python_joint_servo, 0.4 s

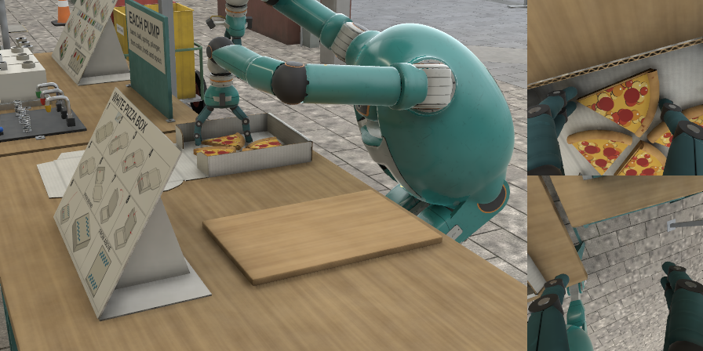R joints 146 88 -86 115 -71 112 -30, 438 -307 171, -1 -28 -96, -6 -96 28, 126, tips 0 -75 145, 12 73 147, -12 74 147. L joints 125 29 -73 77 -87 93 -114, 529 -68 18, 1 -1 -100, -98 17 -1, 117, tips 0 71 145, 12 -61 147, -12 -64 147. Torso joints 303. Base. Camera 907 1736 647, -24 -90 -37, -96 26 0
right.servo_j([2.555, 1.532, -1.507, 2.000, -1.234, 1.962, -0.522])
right.gripper.move(0.126)
right.move_thumb(0.000, -0.075, 0.145)
right.move_index(0.012, 0.073, 0.147)
right.move_middle(-0.012, 0.074, 0.147)
left.servo_j([2.184, 0.509, -1.280, 1.349, -1.517, 1.624, -1.994])
left.gripper.move(0.117)
left.move_thumb(0.000, 0.071, 0.145)
left.move_index(0.012, -0.061, 0.147)
left.move_middle(-0.012, -0.064, 0.147)
torso.move(0.303)
base.move(0.000, 0.000, 0.000)

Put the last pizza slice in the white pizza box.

right.servo_j([2.555, 1.532, -1.507, 1.999, -1.234, 1.962, -0.522])
right.move_middle(-0.012, 0.073, 0.147)
left.servo_j([2.181, 0.505, -1.281, 1.339, -1.513, 1.627, -2.001])
left.gripper.move(0.120)
left.move_thumb(0.000, 0.069, 0.145)
left.move_index(0.012, -0.069, 0.146)
left.move_middle(-0.012, -0.066, 0.146)
